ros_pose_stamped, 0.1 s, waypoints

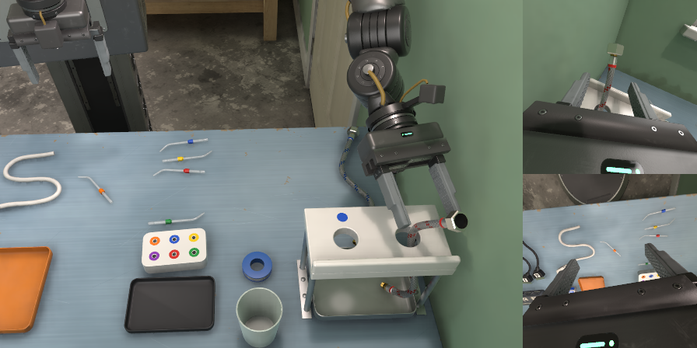R 312 57 228, 0 0 -100, 0 100 0, 110. L 700 541 229, 95 7 -29, 9 -99 7, 64. Camera 1006 260 741, -62 12 -77, 18 98 0
right_pose: {position: {x: 0.3124, y: 0.0574, z: 0.2283}, orientation: {x: -0.001, y: -1.000, z: 0.000, w: 0.001}}
right_gripper: {position: 0.1100}
left_pose: {position: {x: 0.7005, y: 0.5411, z: 0.2287}, orientation: {x: 0.803, y: 0.057, z: 0.594, w: 0.000}}
left_gripper: {position: 0.0643}

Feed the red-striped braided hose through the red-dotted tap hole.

right_pose: {position: {x: 0.3110, y: 0.0577, z: 0.2288}, orientation: {x: 0.001, y: -1.000, z: 0.000, w: 0.000}}
left_pose: {position: {x: 0.6855, y: 0.5361, z: 0.2358}, orientation: {x: 0.803, y: 0.057, z: 0.594, w: 0.000}}
